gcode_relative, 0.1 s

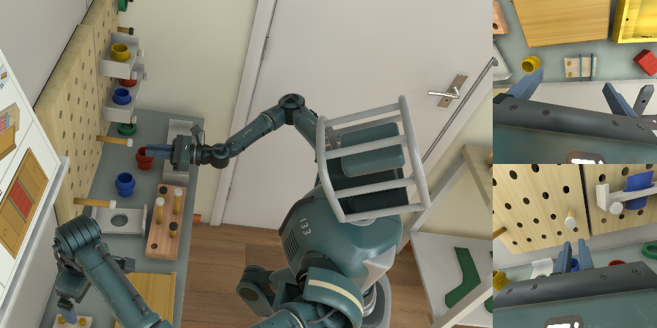R 596 -164 170, 96 28 -8, 28 -96 0, 14. L 511 328 243, 0 0 -100, 0 100 0, 110. Base. Camera 228 693 1133, 6 -69 -72, -94 -28 18

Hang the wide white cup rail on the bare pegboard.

T1 G91 G1 X-15.0 Y-8.2 Z-13.9 A-1.7 B5.2 C0.3 S20.0
